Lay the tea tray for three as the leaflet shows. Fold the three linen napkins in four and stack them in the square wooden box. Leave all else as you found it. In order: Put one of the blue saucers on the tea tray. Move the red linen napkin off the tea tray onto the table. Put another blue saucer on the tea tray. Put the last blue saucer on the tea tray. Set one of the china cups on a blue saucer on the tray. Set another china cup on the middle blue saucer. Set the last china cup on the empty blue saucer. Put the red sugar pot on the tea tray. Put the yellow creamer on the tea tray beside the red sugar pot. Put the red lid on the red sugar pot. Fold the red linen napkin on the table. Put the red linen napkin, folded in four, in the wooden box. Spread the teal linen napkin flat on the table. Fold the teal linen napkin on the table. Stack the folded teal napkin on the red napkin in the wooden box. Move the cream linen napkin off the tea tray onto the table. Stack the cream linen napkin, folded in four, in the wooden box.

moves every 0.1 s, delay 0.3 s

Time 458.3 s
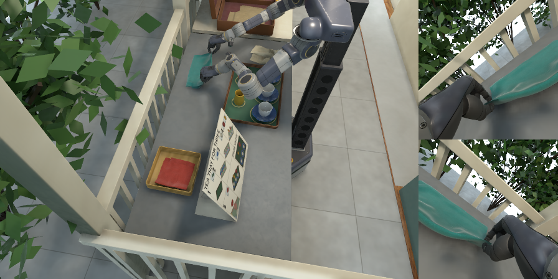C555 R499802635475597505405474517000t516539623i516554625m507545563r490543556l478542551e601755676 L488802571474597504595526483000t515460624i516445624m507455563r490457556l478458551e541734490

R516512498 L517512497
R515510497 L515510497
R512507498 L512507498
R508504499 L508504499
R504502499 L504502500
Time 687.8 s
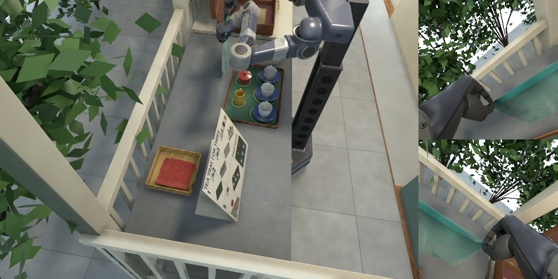C555 R522741646490599502402489518000t515540623i518551624m507545563r490543555l478542550e599729693 L510742585489599501598511483000t515460623i516445624m507455563r490457556l478458551e527703503

R486510502501500502500 L486509501500500501500e500502499
R485510502e497503498 L484509501500500502500e500502499
R484510503 L484510502e500504499
R484511503500500502500 L484512502501500501500
R484513502 L484514501501500501500
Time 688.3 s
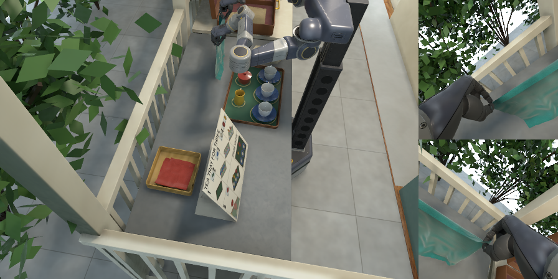C555 R514747647488599503402487518000t515540623i518551624m507545563r490543555l478542550e598732691 L502748586486599500598513483000t515460623i516445624m507455563r490457556l478458551e527705503

R483513502 L483514501
R483515502e496503495 L483515501500500501500
R484516502501500501500e497503495 L483515501
R484515503e496505495 L484516501500500501500
R484516503500501501500e495506495 L484516501
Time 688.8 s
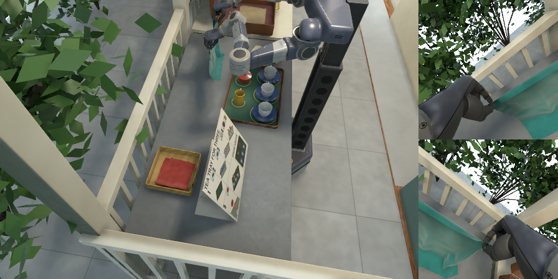C555 R504755649486599502403486518000t515540623i518551624m507545563r490543555l478542550e595735689 L492756588485599501597515483000t515460623i516445624m507455563r490457556l478458551e527709503

R484515503500500502500 L484516501501500501500
R484515503 L483515502501500502500
R484516503 L484516501
R484516503 L484516501
R484516503500501501500 L484516501
